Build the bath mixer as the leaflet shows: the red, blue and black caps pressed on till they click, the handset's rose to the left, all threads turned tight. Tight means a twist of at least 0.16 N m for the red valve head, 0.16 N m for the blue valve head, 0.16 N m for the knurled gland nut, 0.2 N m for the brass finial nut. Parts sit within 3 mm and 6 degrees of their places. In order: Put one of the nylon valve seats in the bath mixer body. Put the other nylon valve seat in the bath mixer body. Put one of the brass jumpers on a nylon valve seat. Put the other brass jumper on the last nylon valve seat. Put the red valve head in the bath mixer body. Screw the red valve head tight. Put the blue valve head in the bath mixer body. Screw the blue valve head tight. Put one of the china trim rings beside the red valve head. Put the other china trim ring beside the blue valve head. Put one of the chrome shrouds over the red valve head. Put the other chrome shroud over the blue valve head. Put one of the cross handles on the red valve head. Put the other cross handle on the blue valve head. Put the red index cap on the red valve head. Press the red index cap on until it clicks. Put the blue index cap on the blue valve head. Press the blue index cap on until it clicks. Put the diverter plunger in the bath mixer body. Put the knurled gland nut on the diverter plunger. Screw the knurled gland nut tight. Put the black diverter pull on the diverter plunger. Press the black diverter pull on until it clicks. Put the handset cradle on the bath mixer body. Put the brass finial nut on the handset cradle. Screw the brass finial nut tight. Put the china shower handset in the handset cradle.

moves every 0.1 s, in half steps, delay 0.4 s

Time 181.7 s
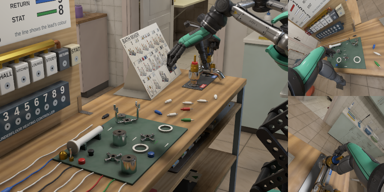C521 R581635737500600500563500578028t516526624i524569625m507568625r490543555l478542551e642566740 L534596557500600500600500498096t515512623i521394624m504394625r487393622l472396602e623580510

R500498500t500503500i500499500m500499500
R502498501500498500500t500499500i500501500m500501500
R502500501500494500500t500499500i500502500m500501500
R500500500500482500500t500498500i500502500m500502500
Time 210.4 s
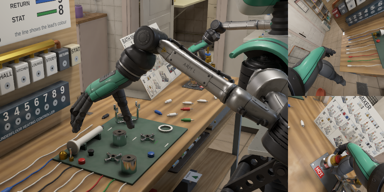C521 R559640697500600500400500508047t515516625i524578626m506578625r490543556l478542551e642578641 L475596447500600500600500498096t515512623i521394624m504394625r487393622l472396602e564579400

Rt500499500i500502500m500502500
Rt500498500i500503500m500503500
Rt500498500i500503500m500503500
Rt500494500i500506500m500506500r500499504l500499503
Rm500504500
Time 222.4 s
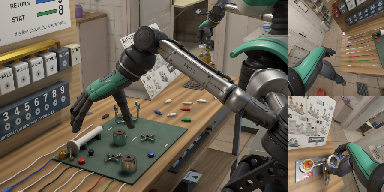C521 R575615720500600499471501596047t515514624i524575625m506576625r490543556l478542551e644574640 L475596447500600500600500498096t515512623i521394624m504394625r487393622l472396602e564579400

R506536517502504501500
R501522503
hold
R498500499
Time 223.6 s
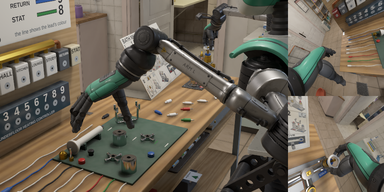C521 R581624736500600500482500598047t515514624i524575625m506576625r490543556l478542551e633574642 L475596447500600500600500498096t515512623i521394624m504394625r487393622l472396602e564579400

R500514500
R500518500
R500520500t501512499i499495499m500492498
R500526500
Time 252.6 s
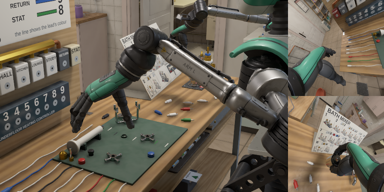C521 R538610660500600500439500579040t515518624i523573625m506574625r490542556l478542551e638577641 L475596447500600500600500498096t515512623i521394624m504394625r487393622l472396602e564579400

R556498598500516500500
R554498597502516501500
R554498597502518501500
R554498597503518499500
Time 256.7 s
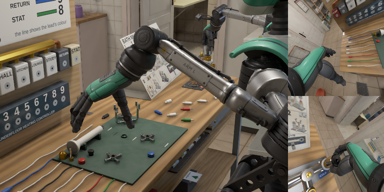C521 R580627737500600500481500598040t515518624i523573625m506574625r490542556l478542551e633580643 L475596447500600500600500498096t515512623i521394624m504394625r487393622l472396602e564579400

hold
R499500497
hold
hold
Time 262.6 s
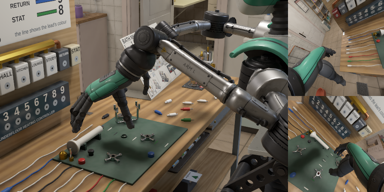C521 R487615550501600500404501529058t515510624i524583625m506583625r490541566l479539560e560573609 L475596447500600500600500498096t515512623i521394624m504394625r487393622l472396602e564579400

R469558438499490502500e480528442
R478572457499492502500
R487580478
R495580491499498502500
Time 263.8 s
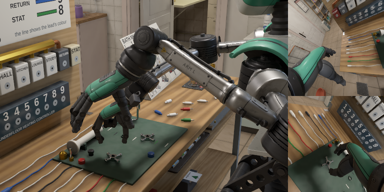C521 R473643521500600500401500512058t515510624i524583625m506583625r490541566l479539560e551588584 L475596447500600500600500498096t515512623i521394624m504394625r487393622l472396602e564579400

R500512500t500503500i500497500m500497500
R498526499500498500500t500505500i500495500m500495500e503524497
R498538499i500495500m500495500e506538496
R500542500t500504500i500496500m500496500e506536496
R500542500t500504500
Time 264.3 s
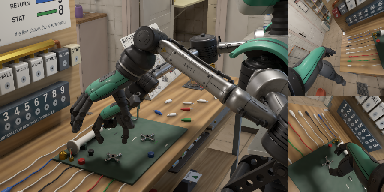C521 R473644521500600500401500513057t515511625i524582625m506582625r490541566l479539560e551589584 L475596447500600500600500498096t515512623i521394624m504394625r487393622l472396602e564579400

R500540500t501514498i499493499m500494498r500500498l500500498e507528494
R500532500t500501500i500499500m500499500r500499500l500499500e509530495
R500522500i500501500r500500501l500500501e508526497
R500510500m500503501r500500501l500500501
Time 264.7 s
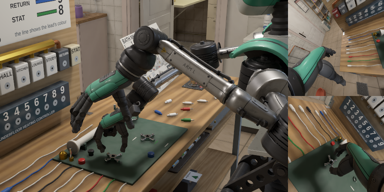C521 R472653521501600500401501512045t515516625i524577625m506577625r490541566l479539560e552596583 L475596447500600500600500498096t515512623i521394624m504394625r487393622l472396602e564580400

hold
hold
hold
R502502501
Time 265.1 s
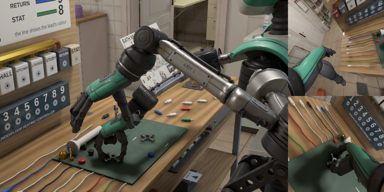C521 R472658521500600500401500512042t515519624i524576625m506576625r490540566l479539560e553601582 L475596447500600500600500498096t515512623i521394624m504394625r487393622l472396602e564579400

Rt500498500
R502502501
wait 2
Rt500502500i500498500m500497500
Rt500508500i500492500m500492500
Rt500511500i500489500m500488500
Rt500512500i500489500m500488500
Rt500502500i500501500m500499500
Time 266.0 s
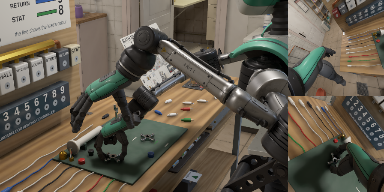C521 R472658521500600500401500512041t515519624i524574625m506575625r490540566l479539560e553601582 L475596447500600500600500498096t515512623i521394624m504394625r487393622l472396602e564579400

Rt501504499i500501500m500501499r500500499l500500499
Rt501508497i500499499m499499498r500500497l501500497
Rt501513497i499494499m499494498
R500500500r500500497l501501497
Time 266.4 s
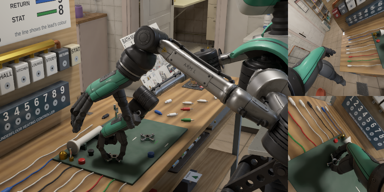C521 R473658521501600500401501512026t515525625i524566625m507565626r490540566l479539560e553601582 L475596447500600500600500498096t515512623i521394624m504394625r487393622l472396602e564579400

R500488500r500500497l501500497
R499472502r500500497l500500498
R499446502t500506499i500497499m500496499r500500497l500500498
R500426500r500500497l500500498
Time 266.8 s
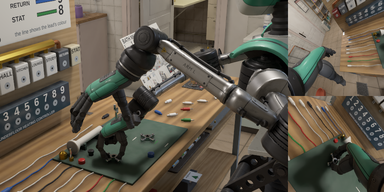C521 R473658521500600500401500512023t515528624i523566625m506566625r490540562l479540556e553601582 L475596447500600500600500498096t515512623i521394624m504394625r487393622l472396602e564579400

R502412501t500507498i500496499l500501498
R501408503t500509497m500495498r500501498l500501498e491442512
R506408513t501510497i500496499e495426524
R511412526500498500500r499501499l500501499e502422538
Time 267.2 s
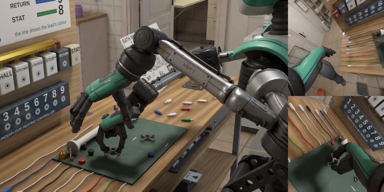C521 R472648521500600500401500512023t515527624i523566625m506566625r491540559l479539554e552597584 L475596447500600500600500498096t515512623i521394624m504394625r487393622l472396602e564579400

R519420540t501510498i500495499r499501499e509438547
R523430546500498500500l500501499e516448552
R519446540e517452543
R512462529501498498500r500502499e514466529
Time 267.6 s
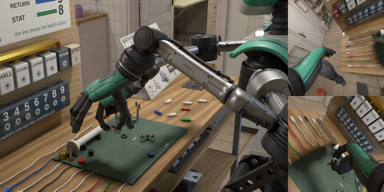C521 R474628524500600500401500511023t515528624i523565625m507565625r490541557l479541552e551583589 L475596447500600500600500498096t515512623i521394624m504394625r487393622l472396602e564579400

R507482514
R503494503
hold
hold
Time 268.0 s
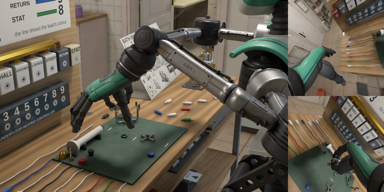C521 R478616532499600500400499509023t515528624i523565625m507566625r490543556l478542551e554573597 L475596447500600500600500498096t515512623i521394624m504394625r487393622l472396602e564579400

hold
hold
R508498518500498500500
R519498540
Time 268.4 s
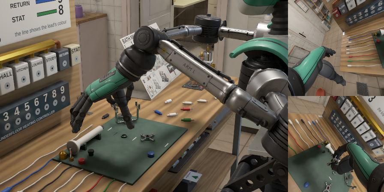C521 R478616532500600500400500509023t515528624i523565625m507566625r490543556l478542551e554573598 L475596447500600500600500498096t515512623i521394624m504394625r487393622l472396602e564579400

R530500564500498500500
R540500583498496499500e546502579
R545498593498496499500e558502586
R548498597501496498500e566504582
R548500597501494498500e571508576
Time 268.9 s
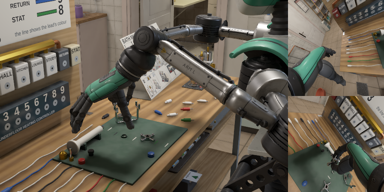C521 R482616540500600500400500508023t515528624i523565625m507566625r490543556l478542551e558574606 L475596447500600500600500498096t515512623i521394624m504394625r487393622l472396602e564579400

R547500598e579508572
R549500599501496498500e584508566
R549498599501496498500e585504556
R547498598501496498500
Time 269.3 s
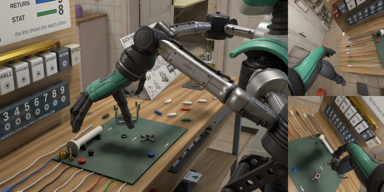C521 R490615558499600500400499505023t515528624i523565625m507566625r490543556l478542551e572575624 L475596447500600500600500498096t515512623i521394624m504394625r487393622l472396602e564579400

R547500598498494499500
R548500597
R547500598501496498500
R547500598501496498500
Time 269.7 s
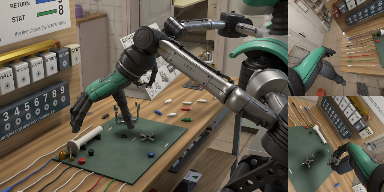C521 R502615582500600500400500502023t515528624i523565625m507566625r490543556l478542551e591576636 L475596447500600500600500498096t515512623i521394624m504394625r487393622l472396602e564579400

R547500598501496498500e585498513
R548498597501496498500
R546498596500496500500
R545500598500496500500
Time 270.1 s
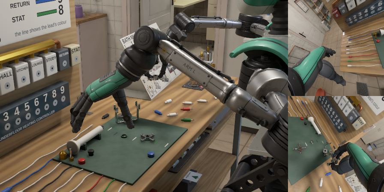C521 R511616600500600500400500499023t515528624i523565625m507566625r490543556l478542551e611579642 L475596447500600500600500498096t515512623i521394624m504394625r487393622l472396602e564579400

R547500598500494500500
R548500597
R547498598501496498500
R547500598501496498500
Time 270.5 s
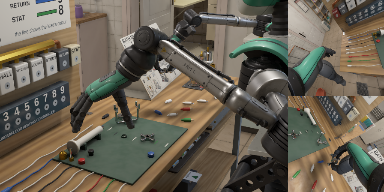C521 R522616624500600500400500495023t515528624i523565625m507566625r490543556l478542551e628579643 L475596447500600500600500498096t515512623i521394624m504394625r487393622l472396602e564580400

R548500597500496500500
R548500597500496500500
R548500597501496498500
R547498598501496498500
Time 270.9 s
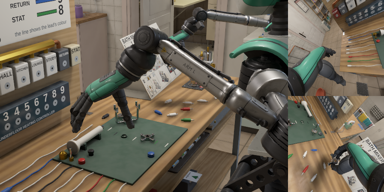C521 R533616645500600500400500492023t515528624i523565625m507566625r490543556l478542551e639579641 L475596447500600500600500498096t515512623i521394624m504394625r487393622l472396602e564580400

R547500598500494500500
R546500596
R546500596501496498500e483494506
R545500593501496498500
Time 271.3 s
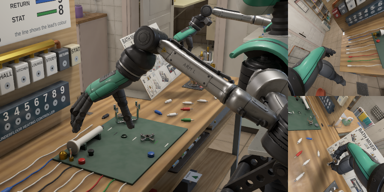C521 R543616666500600500401500489023t515528624i523565625m507566625r490543556l478542551e642580640 L475596447500600500600500498096t515512623i521394624m504394625r487393622l472396602e564580400

R541498585502496501500
R532500565t502509498m499494498
R521498545501498498500
R511498522
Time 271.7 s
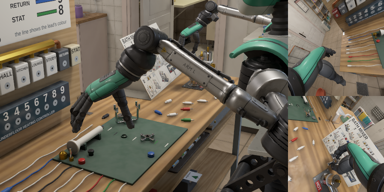C521 R552616685500600499401500486023t515528624i523565625m507566625r490543556l478542551e639579641 L475596447500600500600500498096t515512623i521394624m504394625r487393622l472396602e564579400

R504498506
hold
hold
hold
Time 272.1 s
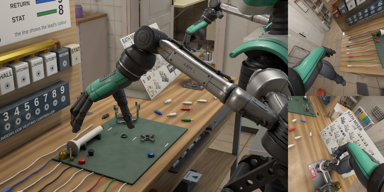C521 R558616698500600499401500483023t516527624i523565625m506565625r490543556l478542551e634579642 L475596447500600500600500498096t515512623i521394624m504394625r487393622l472396602e564579400

R501508498500494500500
R501516496501488503500
R501518498501490503500
R502516501500494500500t500510498
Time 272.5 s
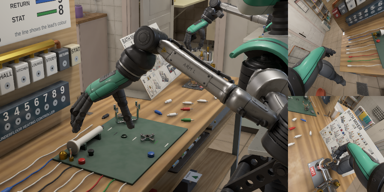C521 R558616698500600500401500483023t516527624i523565625m506565625r490543556l478542551e634579642 L475596447500600500600500498096t515512623i521394624m504394625r487393622l472396602e564579400

R500516500
R501516498
R501518498
R500522500
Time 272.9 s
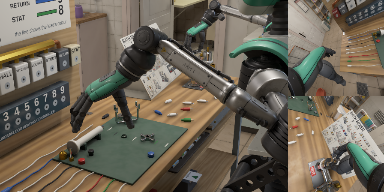C521 R558620697500600500403500477023t515527624i523565625m506565625r490543556l478542551e633580643 L475596447500600500600500498096t515512623i521394624m504394625r487393622l472396602e564579400

R500520500
R500514500
R500508500
hold
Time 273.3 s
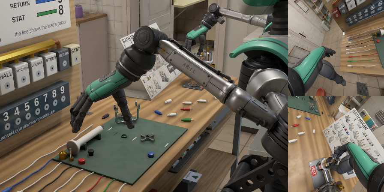C521 R558624697500600500403500477023t515527624i523565625m506565625r490543556l478542551e633581642 L475596447500600500600500498096t515512623i521394624m504394625r487393622l472396602e564579400

hold
hold
Rt500505499i500498499m500497499
Rt499500500i500499500m500499500
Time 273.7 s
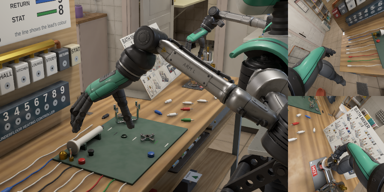C521 R558626697500600500403500477023t515527624i523565625m506565625r490543556l478542551e633582642 L475596447500600500600500498096t515512623i521394624m504394625r487393622l472396602e564579400

Rt500499500i500501500m500501500
Rt500499500i500502500m500502500
Rt500498500i500503500m500503500
Rt500498500i500503500m500503500
Rt500492500i500510500m500509500r500498504l500499503
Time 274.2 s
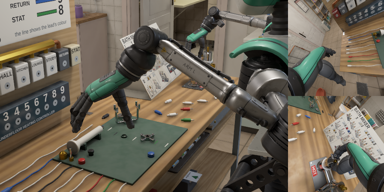C521 R558626697500600500403500477025t515525625i523565625m507566625r490543556l478542551e633582642 L475596447500600500600500498096t515512623i521394624m504394625r487393622l472396602e564579400

Rt500493500r500499503
Rr500498507l501498506
Rr500499505
Rr500500504l500500503
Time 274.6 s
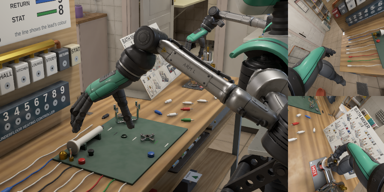C521 R558626697500600500403500477033t515522625i523571625m507571625r490542557l478541551e633582642 L475596447500600500600500498096t515512623i521394624m504394625r487393622l472396602e564579400

Ri501500500r500500502l500500502
R500494500r500500502l500500502
R500482500
R499464497r500499501
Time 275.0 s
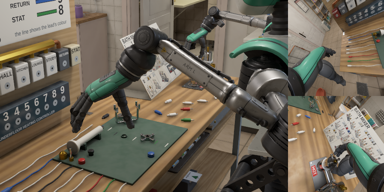C521 R558626697500600500403500477044t515517624i523577625m507576625r490541563l479540557e633582642 L475596447500600500600500498096t515512623i521394624m504394625r487393622l472396602e564579400

R497444490
R487448467500502500500
R473470433500504500500
R463488410500504500500
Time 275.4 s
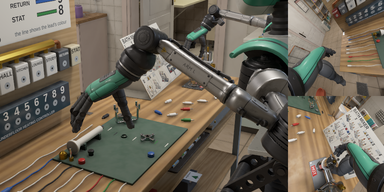C521 R558621697500600500403500477044t515517624i524577625m507576625r490540566l478539559e633581642 L475596447500600500600500498096t515512623i521394624m504394625r487393622l472396602e564579400

R462496401500504500500
R460500400499504502500
R460500400497504501500
R459500402498504499500
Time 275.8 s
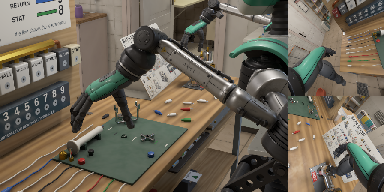C521 R553615685500600501402500479044t515517624i524577625m507576625r490540566l478539559e639579641 L475596447500600500600500498096t515512623i521394624m504394625r487393622l472396602e564579400

R459500402500504500500
R460500400499504502500
R460498400499504502500e491494505
R459498402499504502500e483492506
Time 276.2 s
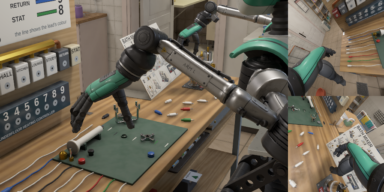C521 R544615663500600500402500482044t515517624i524577625m507576625r490540566l478539559e644579640 L475596447500600500600500498096t515512623i521394624m504394625r487393622l472396602e564579400

R459498402499504502500
R460500400498504499500
R460500400498504499500
R460500400500504500500
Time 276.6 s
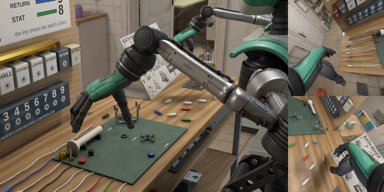C521 R535615639499600501401499486044t515517624i524577625m507576625r490540566l478539559e642579641 L475596447500600500600500498096t515512623i521394624m504394625r487393622l472396602e564579400

R460498400500504500500
R460498400499504502500
R459498402499506502500e426492501
R461500403
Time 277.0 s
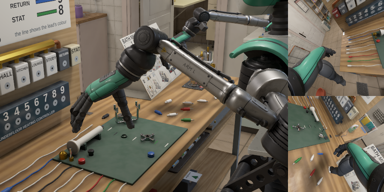C521 R526615617500600500401500489044t515517624i524577625m507576625r490540566l478539559e632579643 L475596447500600500600500498096t515512623i521394624m504394625r487393622l472396602e564579400

R462498401500504500500
R460500400500504500500
R458498401499504502500e404492477
R459502402499504502500e405488468
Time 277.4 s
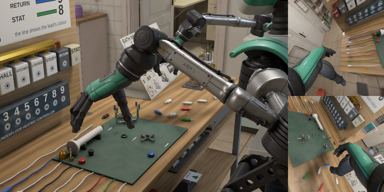C521 R517615596500600500400500492044t515517624i524577625m507576625r490540566l478539559e615578643 L475596447500600500600500498096t515512623i521394624m504394625r487393622l472396602e564579400

R463506403500504500500
R464516408500504500500
R469536416500504500500
R475552432499504502500
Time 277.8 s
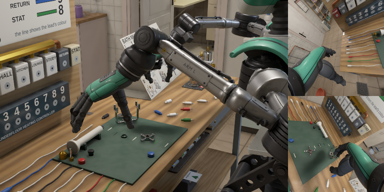C521 R509615577500600500400500495044t515517624i524577625m507576625r490540566l478539559e595577638 L475596447500600500600500498096t515512623i521394624m504394625r487393622l472396602e564580400

R481566451
R488576470e476530480
R493578484e489530489
R499570493e496530494
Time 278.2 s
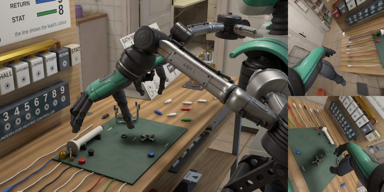C521 R502622559500600500400500498044t515517624i524577625m507576625r490540566l478539559e578579629 L475596447500600500600500498096t515512623i521394624m504394625r487393622l472396602e564579400

R501556498
R502536501
hold
hold
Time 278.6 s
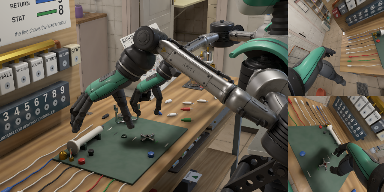C521 R500638555500600500400500498044t515517624i524577625m507576625r490540566l478539559e574585625 L475596447500600500600500498096t515512623i521394624m504394625r487393622l472396602e564579400

hold
R500500500
hold
hold
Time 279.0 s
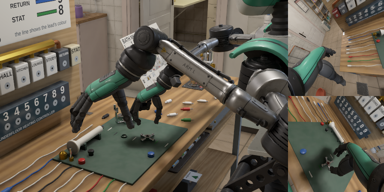C521 R500643555500600500400500498044t515517624i524577625m507576625r490540566l478539559e575588625 L475596447500600500600500498096t515512623i521394624m504394625r487393622l472396602e564580400

hold
R500512500
R498526499
R498538499
R500544500
R500544500
R500542500
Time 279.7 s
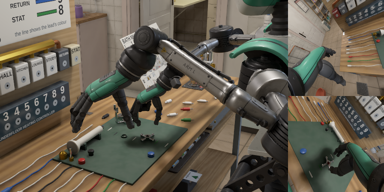C521 R500647555500600500400500498044t515517624i524577625m507576625r490540566l478539559e574589625 L475596447500600500600500498096t515512623i521394624m504394625r487393622l472396602e564580400

R500532500e498510495
R500522500
R500510500
R502504501
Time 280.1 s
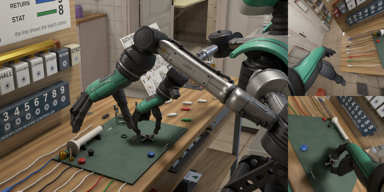C521 R500656555500600500400500498044t515517624i524577625m507576625r490540566l478539559e575594624 L475596447500600500600500498096t515512623i521394624m504394625r487393622l472396602e564580400

hold
hold
Rt500503500i500498500m500498500
Rt500508500i500492500m500492500
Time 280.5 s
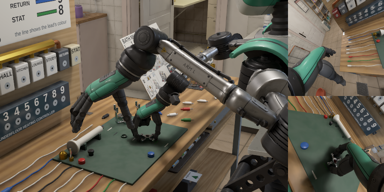C521 R500658555500600500400500498044t515517624i524577625m507576625r490540566l478539559e574595624 L475596447500600500600500498096t515512623i521394624m504394625r487393622l472396602e564580400

Rt500512500i500489500m500489500
R499502502502500501500t501512500i500489500m500488500
Rt501511500i500495500m499495500
Rt500500499i500495500m499495500
Rt500505498i499499499m499498499
Rt501510497i499497499m500496498r500501499l501500499
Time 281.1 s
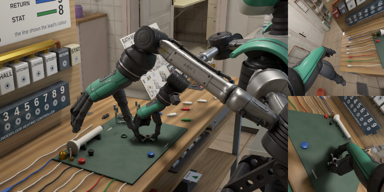C521 R500658555500600500400500498029t514523625i524568625m507567625r490540566l478539559e574595624 L475596447500600500600500498096t515512623i521394624m504394625r487393622l472396602e564580400

Rt501516497i499497499m500496498r500500497l501500497
Rm500495498
R500500500t501513497i500496499r500500497l500500497
R500488500r500500497
